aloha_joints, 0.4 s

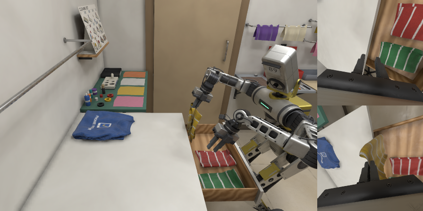R joints 106 29 -83 97 82 -97 164, 504 -101 928, 41 -5 -91, -90 12 -41, 4. L joints 105 55 -91 111 80 -78 -40, 508 216 882, 50 -7 -86, -86 11 -50, 29. Torso joints 218. Base. Camera 900 928 1526, -15 -87 -48, -99 16 2
[1.835, 0.966, -1.588, 1.930, 1.390, -1.353, -0.703, 0.27, 1.846, 0.502, -1.441, 1.693, 1.430, -1.691, 2.869, 0.03, 0.218, 0.000, 0.000, 0.000]

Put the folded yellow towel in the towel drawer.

[1.835, 0.966, -1.588, 1.930, 1.390, -1.353, -0.703, 0.27, 1.798, 0.508, -1.463, 1.698, 1.383, -1.650, 2.869, 0.02, 0.218, 0.000, 0.000, 0.000]
